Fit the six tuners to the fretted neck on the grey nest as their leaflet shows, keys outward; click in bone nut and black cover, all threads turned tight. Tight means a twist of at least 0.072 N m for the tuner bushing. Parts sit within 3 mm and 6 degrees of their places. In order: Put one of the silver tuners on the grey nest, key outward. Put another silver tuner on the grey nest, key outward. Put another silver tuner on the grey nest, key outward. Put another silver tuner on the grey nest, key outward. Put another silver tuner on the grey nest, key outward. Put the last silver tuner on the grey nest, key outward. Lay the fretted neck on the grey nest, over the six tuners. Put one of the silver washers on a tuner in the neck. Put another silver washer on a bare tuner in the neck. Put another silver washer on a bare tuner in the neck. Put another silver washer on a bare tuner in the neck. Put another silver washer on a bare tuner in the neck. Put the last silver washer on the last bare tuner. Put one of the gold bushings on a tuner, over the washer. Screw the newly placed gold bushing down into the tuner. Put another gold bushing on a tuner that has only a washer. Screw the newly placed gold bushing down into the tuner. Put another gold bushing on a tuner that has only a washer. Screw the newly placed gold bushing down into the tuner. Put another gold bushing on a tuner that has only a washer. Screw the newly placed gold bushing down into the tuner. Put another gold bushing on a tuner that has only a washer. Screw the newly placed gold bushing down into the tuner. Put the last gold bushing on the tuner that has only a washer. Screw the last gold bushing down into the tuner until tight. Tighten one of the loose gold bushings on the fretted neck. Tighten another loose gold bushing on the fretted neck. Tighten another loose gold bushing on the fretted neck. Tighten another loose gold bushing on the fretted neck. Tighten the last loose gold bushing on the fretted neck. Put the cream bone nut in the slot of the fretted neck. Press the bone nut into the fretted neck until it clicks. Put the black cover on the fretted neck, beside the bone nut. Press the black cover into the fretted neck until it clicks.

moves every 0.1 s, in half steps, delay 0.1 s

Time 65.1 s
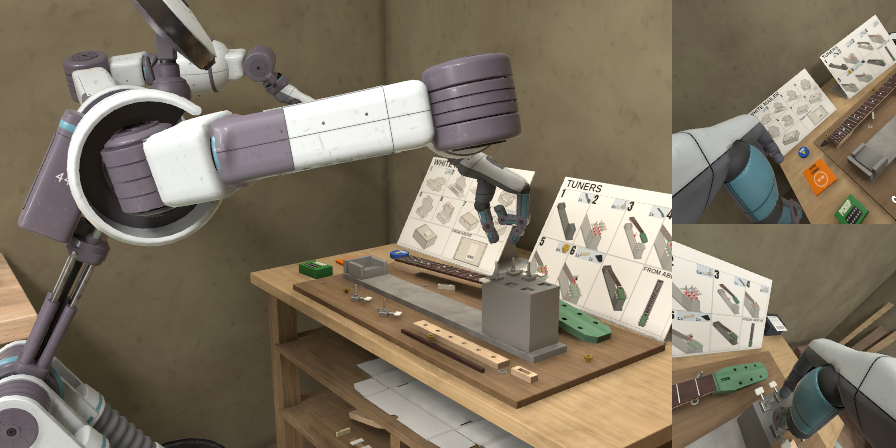C513 R577583582501600499594499466005t521540653i524577655m509554592e544513478 L478553720500600500407500465042t521485653i521400655m509446593e338501708

R443526547502434500500
R445528549502434500500
R445528551504432500500
R445526549504432500500
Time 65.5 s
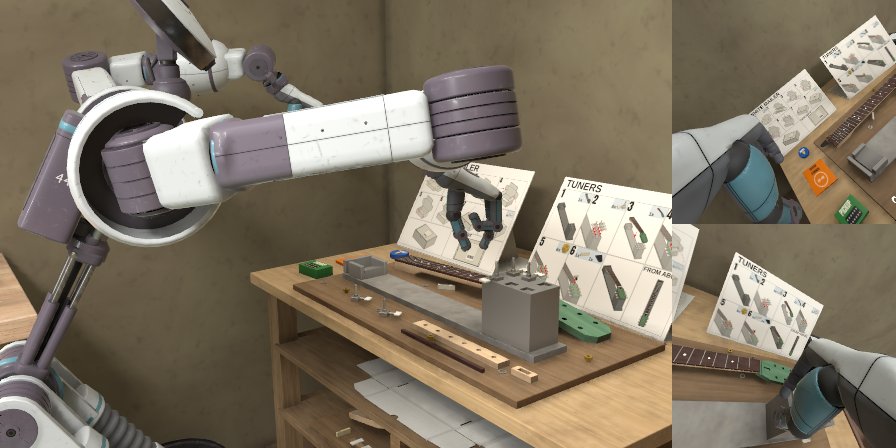C513 R565589592502600499599498514005t521540653i524577655m509554592e543517475 L478552720500600500407500464042t521485653i521400655m509446593e338501708

R443526547504432500500e497520486
R443526547504432500500e499516492
R445526549504432500500e500514498
R445528549504432502500e502514500
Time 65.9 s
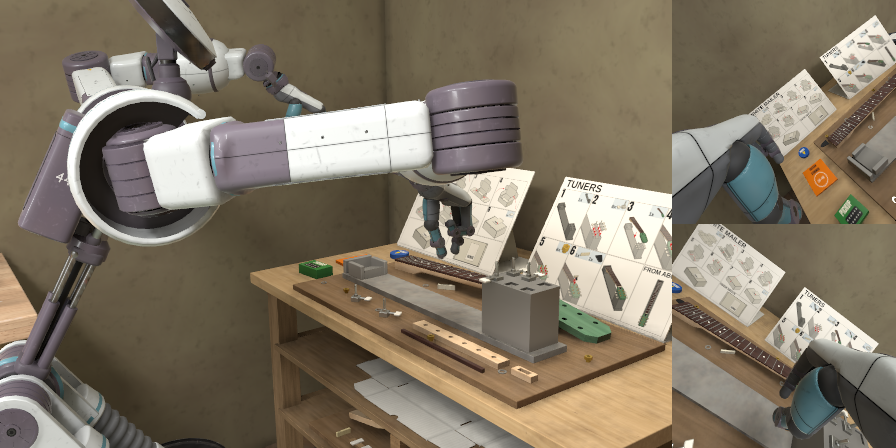C513 R554594603503600501580497560005t521540653i524577655m509554592e543520473 L478552720500600500407500464042t521485653i521400655m509446593e338501708

R447524549506432503500e503510510
R443532547504434502500e506510519 Le500502500
R445526549504434500500e508500527
R447522549504432502500e508492539
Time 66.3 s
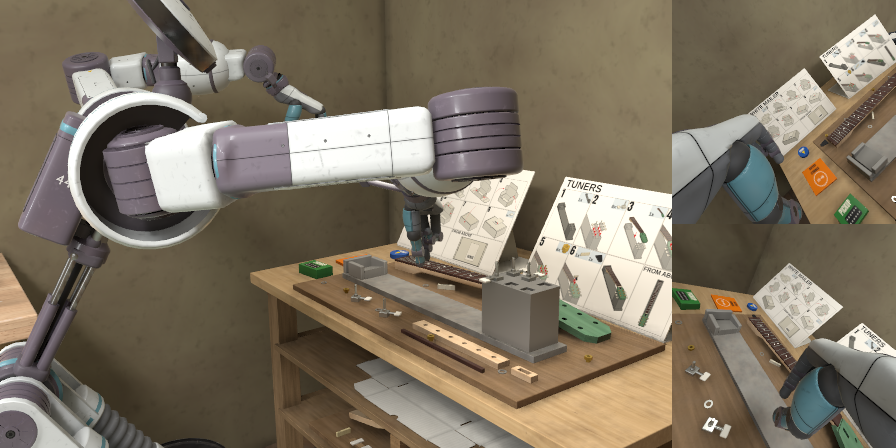C513 R542601613502600503542497591005t521540653i524577655m509554592e544523476 L478553720500600500406500465042t521485653i521400655m509446593e338502708

R445530547504432504500
R449528550504436502500
R451524548504438502500
R449524548502436502500
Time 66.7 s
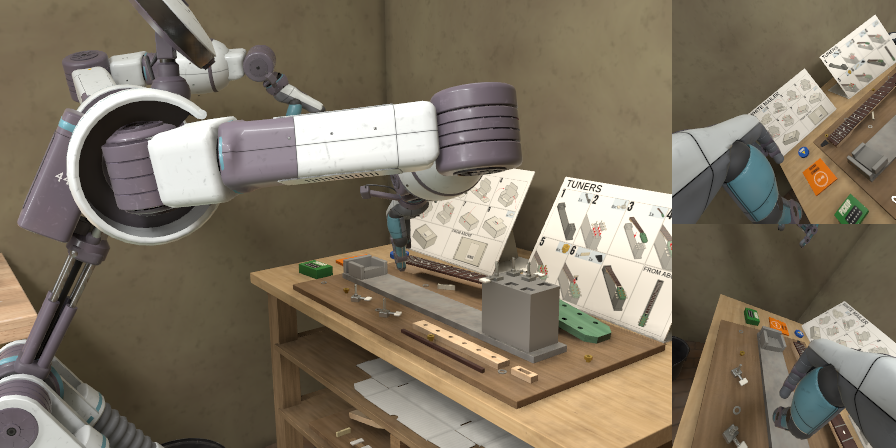C513 R530606624500600505495495600005t521540653i524577655m509554592e547522487 L478552720500600500407500465042t521485653i521400655m509446593e338500708

R447524549502436502500
R445526551502442504500
R445528551502448504500e503564577
R452524546502458502500
